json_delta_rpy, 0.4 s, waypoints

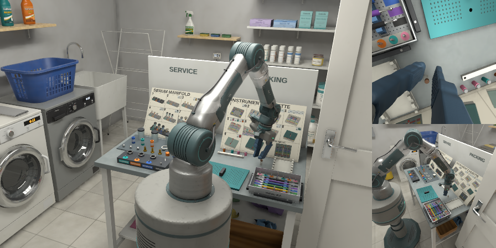R 582 132 67, -8 12 -99, 8 99 11, 19. Base. Camera -596 -723 786, 59 71 -37, 77 -63 2

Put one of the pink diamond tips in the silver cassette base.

{"arm": {"position": {"x": 37.8, "y": 91.8, "z": -10.1}, "rotation": {"roll": -5.0, "pitch": -4.3, "yaw": 38.4}}, "base": {"forward": -0.1, "left": 0.0, "turn_left": 0.0}}
